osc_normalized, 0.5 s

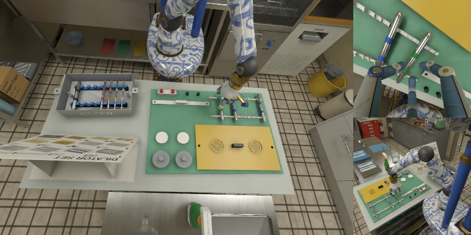R 407 279 69, -1 0 -100, 3 -100 0, 35, tips 0 -25 146, 22 13 147, -22 13 147. Base. Camera 811 1 732, -42 7 -91, -2 100 8

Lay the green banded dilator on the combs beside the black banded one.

[0.005, -0.005, -0.118, -0.002, -0.013, 0.000, 0.51, 0.000, 0.000, 0.000, 0.000, 0.000, 0.000, 0.000, 0.000, 0.000, 0.000, 0.000, 0.000]
